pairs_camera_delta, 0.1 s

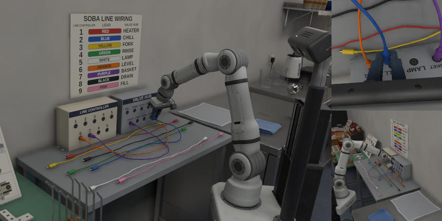R -58 32 1794, -35 74 57, -75 15 -65, 12. Base. Camera 681, 9 -94 -32

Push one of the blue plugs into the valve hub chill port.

position x=-10 y=+16 z=+13 rotation rx=+0.7 ry=-7.1 rz=-2.4 grip=-12 | base forward=+0 left=+0 turn_left=+0.0
